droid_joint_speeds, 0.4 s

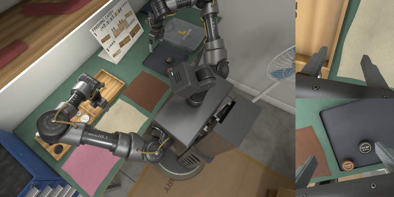R joints -47 144 63 108 -78 32 152, 502 -264 191, 0 0 -100, 10 -100 0, 110. L joints 121 33 -118 115 -72 19 -93, 495 265 85, 0 0 -100, -99 -16 0, 65. Torso joints 589. Base. Camera -1 351 958, 33 -32 -89, -75 -66 -4

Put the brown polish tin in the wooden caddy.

[0.00, 0.00, 0.00, 0.00, 0.00, 0.00, 0.00, 0.00, -0.04, -0.49, 0.16, 0.07, 0.14, 0.02, 0.04, 0.39, -0.001, 0.000, 0.000, 0.000]
